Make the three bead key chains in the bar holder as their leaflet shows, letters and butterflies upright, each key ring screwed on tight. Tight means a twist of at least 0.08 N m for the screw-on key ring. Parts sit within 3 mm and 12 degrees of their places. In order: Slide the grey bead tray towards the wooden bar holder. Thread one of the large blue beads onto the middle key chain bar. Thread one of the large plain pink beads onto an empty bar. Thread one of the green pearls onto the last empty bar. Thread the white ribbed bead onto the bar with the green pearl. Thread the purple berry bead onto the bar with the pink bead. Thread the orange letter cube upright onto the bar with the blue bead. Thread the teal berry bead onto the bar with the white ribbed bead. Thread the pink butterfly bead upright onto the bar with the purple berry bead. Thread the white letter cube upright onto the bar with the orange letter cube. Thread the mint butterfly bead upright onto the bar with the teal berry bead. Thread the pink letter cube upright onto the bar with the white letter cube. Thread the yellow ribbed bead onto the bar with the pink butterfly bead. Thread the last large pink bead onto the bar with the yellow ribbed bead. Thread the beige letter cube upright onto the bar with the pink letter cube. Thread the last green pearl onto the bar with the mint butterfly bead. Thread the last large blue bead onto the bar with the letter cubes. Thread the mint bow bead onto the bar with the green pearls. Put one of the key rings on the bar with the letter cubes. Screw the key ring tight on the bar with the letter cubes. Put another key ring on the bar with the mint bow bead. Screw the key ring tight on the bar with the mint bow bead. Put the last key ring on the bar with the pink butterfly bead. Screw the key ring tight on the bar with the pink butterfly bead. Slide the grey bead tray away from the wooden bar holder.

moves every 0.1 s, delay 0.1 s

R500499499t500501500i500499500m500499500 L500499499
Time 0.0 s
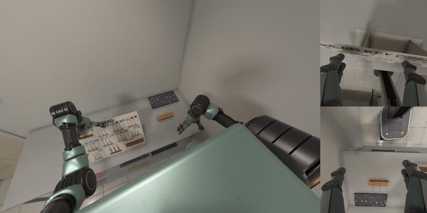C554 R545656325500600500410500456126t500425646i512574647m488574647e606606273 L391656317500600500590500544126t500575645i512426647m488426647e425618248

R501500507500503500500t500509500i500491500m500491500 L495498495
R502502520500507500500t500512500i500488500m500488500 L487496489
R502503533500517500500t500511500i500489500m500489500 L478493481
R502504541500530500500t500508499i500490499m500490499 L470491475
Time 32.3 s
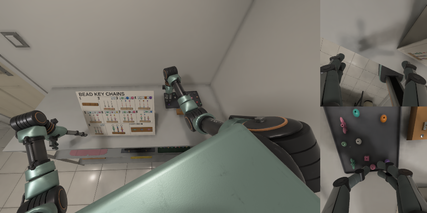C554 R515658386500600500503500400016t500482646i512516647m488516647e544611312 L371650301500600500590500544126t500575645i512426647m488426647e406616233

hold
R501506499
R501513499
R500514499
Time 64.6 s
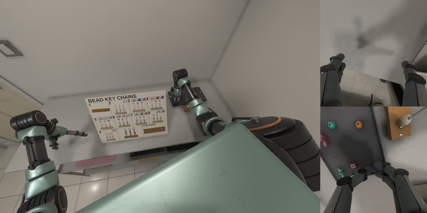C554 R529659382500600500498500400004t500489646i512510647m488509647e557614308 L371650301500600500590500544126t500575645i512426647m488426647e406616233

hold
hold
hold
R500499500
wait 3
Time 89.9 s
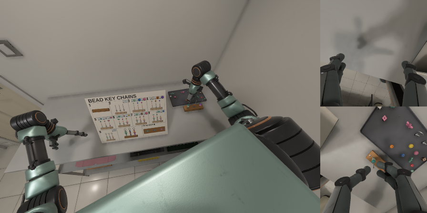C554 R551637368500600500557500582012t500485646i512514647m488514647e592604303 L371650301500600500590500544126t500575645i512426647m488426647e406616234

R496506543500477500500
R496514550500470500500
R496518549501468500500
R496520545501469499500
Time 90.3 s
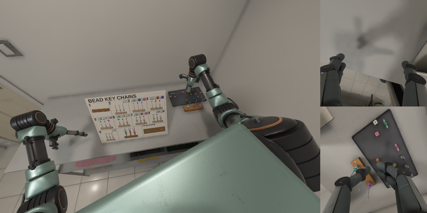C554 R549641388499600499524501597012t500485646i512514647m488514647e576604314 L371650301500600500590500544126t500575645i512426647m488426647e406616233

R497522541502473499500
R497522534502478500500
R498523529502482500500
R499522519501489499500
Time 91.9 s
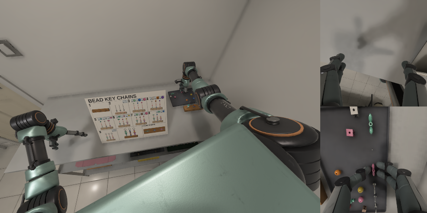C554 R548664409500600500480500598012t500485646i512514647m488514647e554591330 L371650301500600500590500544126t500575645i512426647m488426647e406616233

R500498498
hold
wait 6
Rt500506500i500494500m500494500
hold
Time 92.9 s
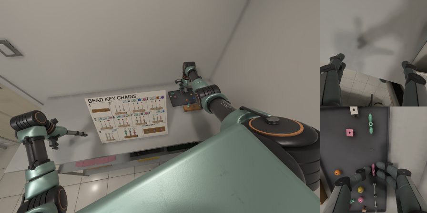C554 R548664409500600500480500598012t500485646i512514647m488514647e554591330 L371650301500600500590500544126t500575645i512426647m488426647e406616233

Rt500506499i500494499m500494499
Rt500504499i500493499m500494499
R500495498t500504498i500497498m500497498
R500489498t500506497i500496498m500496498
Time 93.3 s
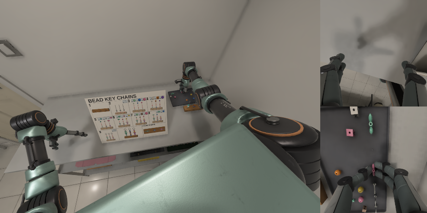C554 R548664409500600500480500598003t500489646i512509647m488509647e554591330 L371650301500600500590500544126t500575645i512426647m488426647e406616233

R501485498
R501483498
R500486498t500505498
hold
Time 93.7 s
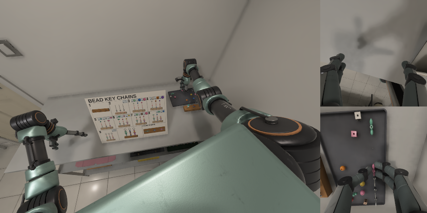C554 R548658409500600500480500598002t500490645i512509647m488509647e555592329 L371650301500600500590500544126t500575645i512426647m488426647e406616233

hold
hold
R507492490
R515484481
R523477473500501500500
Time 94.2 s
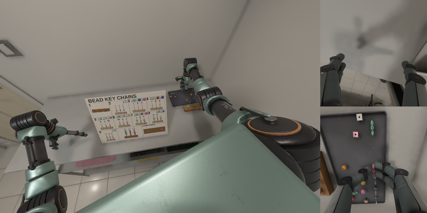C554 R549656407500600500480500598002t500490646i512509647m488509647e558594328 L371651301500600500590500544126t500575645i512426647m488426647e406616233

R527473467500502501500
R530472464500502501500
R531471462500502500500
R531472462499502500500
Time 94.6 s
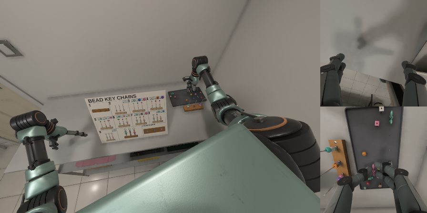C554 R560646394500600501482499598002t500490646i512509647m488509647e577601317 L371650301500600500590500544126t500575645i512426647m488426647e406616233

R532474462499502500500
R528480466
R524488471499501501500
R515499481
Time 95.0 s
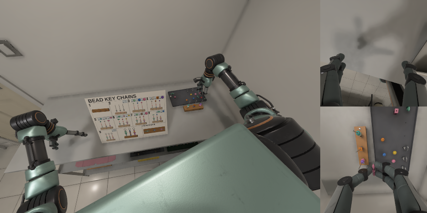C554 R572635379501600501484499599002t500490646i512509647m488509647e603590306 L371650301500600500590500544126t500575645i512426647m488426647e406616233

R507507490
R502507496
hold
R501499499
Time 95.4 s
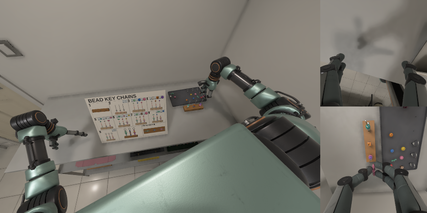C554 R576637374500600500484500599002t500490646i512509647m488509647e612582302 L371650301500600500590500544126t500575645i512426647m488426647e406616234

hold
hold
hold
R497501492
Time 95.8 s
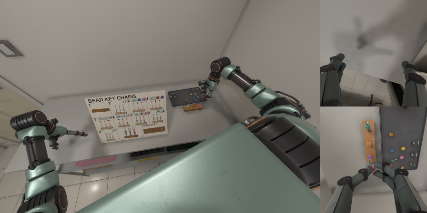C554 R576637374500600500484500599002t500490646i512509647m488509647e612582302 L371650301500600500590500544126t500575645i512426647m488426647e406616234

R494503487
R496504490
R499504496
hold
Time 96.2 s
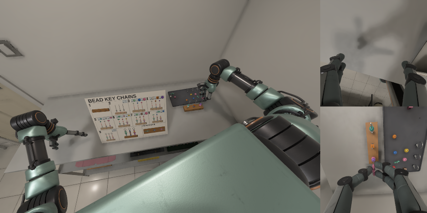C554 R575639370500600500484500599002t500490646i512509647m488509647e614580301 L371650301500600500590500544126t500575645i512426647m488426647e406616234

hold
hold
hold
R500512498
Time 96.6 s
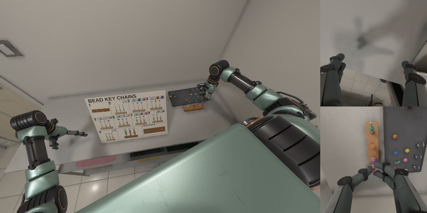C554 R575640370500600500484500599002t500490646i512509647m488509647e613580300 L371650301500600500590500544126t500575645i512426647m488426647e406616233

R500525498
R500527498
R500522499
R500512499
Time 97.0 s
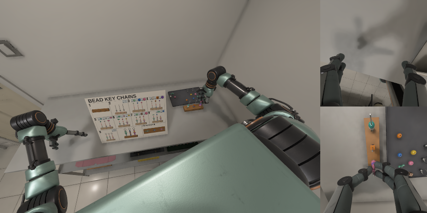C554 R575649370500600500485500599002t500490646i512509647m488509647e610587299 L371650301500600500590500544126t500575645i512426647m488426647e406616233

R500503498
hold
hold
Rt500504499i500497499m500497499
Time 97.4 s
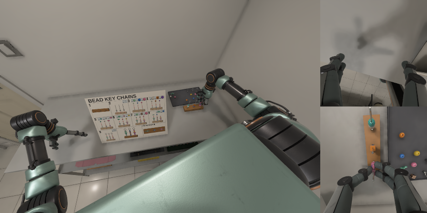C554 R575652370500600500484500599002t500490646i512509647m488509647e609590298 L371650301500600500590500544126t500575645i512426647m488426647e406616234

Rt500501500i500499500m500499500
Rt500499500i500501500m500501500
Rt500498500i500502500m500502500
Rt500497500i500504500m500504500
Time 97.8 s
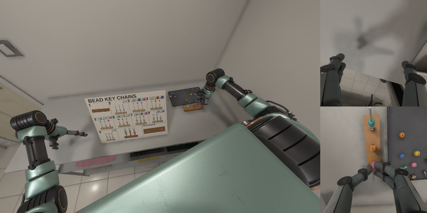C554 R575652370500600500484500599005t500489646i512510647m488510647e609590298 L371650301500600500590500544126t500575645i512426647m488426647e406616234

Rt500497500m500504500
Ri500503500m500503500
Rm500501500
hold
hold
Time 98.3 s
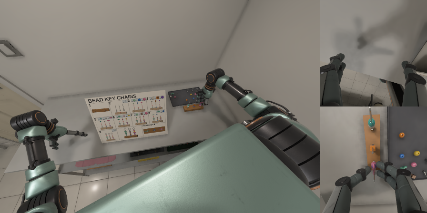C554 R575652370500600500484500599012t500485646i512514647m488514647e609590298 L371650301500600500590500544126t500575645i512426647m488426647e406616234

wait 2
R500484499
R500469499
R498463499
R494468501500499500500
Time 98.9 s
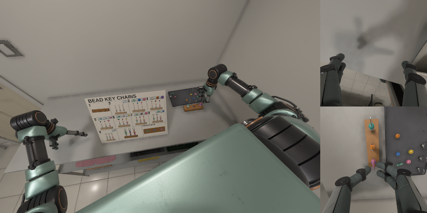C554 R575643370500600500485500599012t500485646i512514647m488514647e612585299 L371650301500600500590500544126t500575645i512426647m488426647e406616233

R482479508500497500500
R469491514500495500500
R459502518500491500500
R452507521500488500500
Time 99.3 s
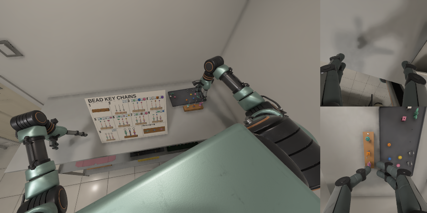C554 R565636375500600500479500598012t500485646i512514647m488514647e604591304 L371650301500600500590500544126t500575645i512426647m488426647e406616234

R449511521500486500500
R446514522500485499500
R447517522501485499500
R448519523501485500500
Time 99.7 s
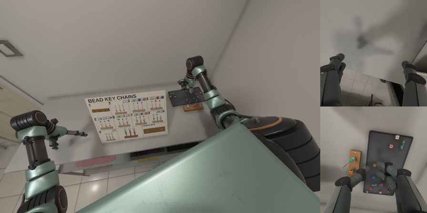C554 R543642385500600499459500591012t500485646i512514647m488514647e574606313 L371650301500600500590500544126t500575645i512426647m488426647e406616233

R451522522501486500500
R457523519501489499500
R468524514501494500500
R482523507501497500500
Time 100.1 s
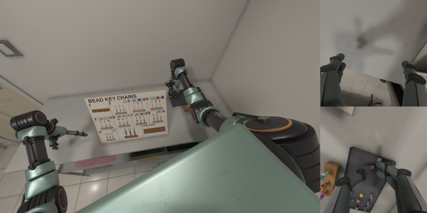C554 R523652394500600499443501582012t500485646i512514647m488514647e549605319 L371651301500600500590500544126t500575645i512426647m488426647e406616233

R494517502
R500507500
hold
hold
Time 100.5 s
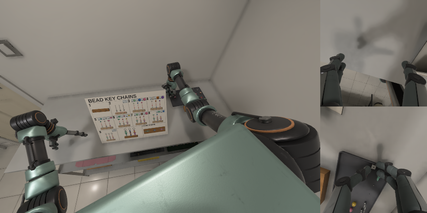C554 R520658396500600499441501581012t500485646i512514647m488514647e544604320 L371650301500600500590500544126t500575645i512426647m488426647e406616233

hold
hold
R500499500
R501499500
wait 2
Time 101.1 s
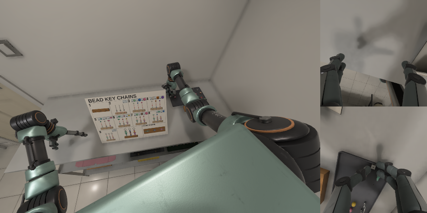C554 R520658396500600500442500581012t500485646i512514647m488514647e544604320 L371650301500600500590500544126t500575645i512426647m488426647e406616233

hold
R501506499
R501513499500501500500
R501514498
R500510498
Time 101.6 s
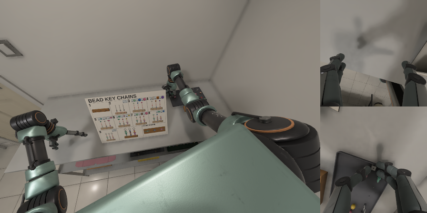C554 R521661396500600500442501582012t500485646i512514647m488514647e544604320 L371650301500600500590500544126t500575645i512426647m488426647e406616233

R500505498
R501501499
hold
hold
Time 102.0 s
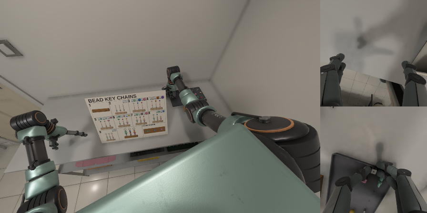C554 R521664396500600500442500582012t500485646i512514647m488514647e544604320 L371650301500600500590500544126t500575645i512426647m488426647e406616233

R500499499t500506500i500495500m500495500
Ri500494500
Rt500507500i500494500m500494500
Rt500502499i500494499m500499499
Rt500505498i500498499m500496499
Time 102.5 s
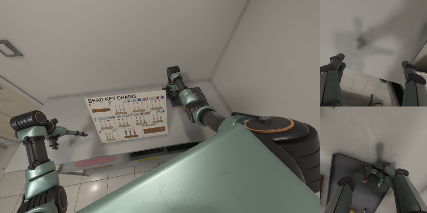C554 R521664396500600500442500582005t500488647i512509647m488512648e544604320 L371650301500600500590500544126t500575645i512426647m488426647e406616233

Rt500506497i500499499m500496498
R500498499i500499499m500495498
R500490499
R501482499
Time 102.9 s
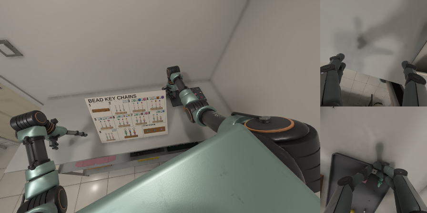C554 R521664396500600500442500582003t500489646i512507646m488512647e544604320 L371650301500600500590500544126t500575645i512426647m488426647e406616233

R501485500
hold
hold
hold
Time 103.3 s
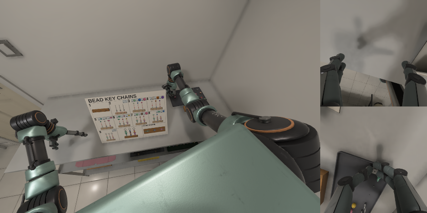C554 R521659396500600500442500582002t500490646i512507646m488512647e544604320 L371650301500600500590500544126t500575645i512426647m488426647e406616233

R510491493
R522483486
R534477479500499500500
R541472474500498500500
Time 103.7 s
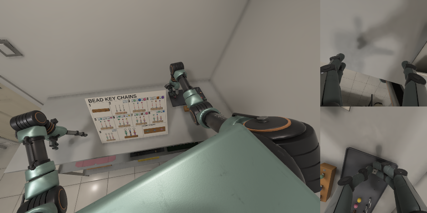C554 R527654392500600500442500582002t500490646i512507646m488512647e549607318 L371651301500600500590500544126t500575645i512426647m488426647e407616233

R544469472500498500500
R545470472499498500500
R545472472499498500500
R544474472500498501500
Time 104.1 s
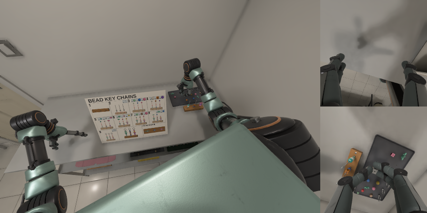C554 R545642381500600501439500580002t500490646i512506646m488512647e571609311 L371650301500600500590500544126t500575645i512426647m488426647e406616233

R541480474
R535487478499499500500
R522498486
R510507493
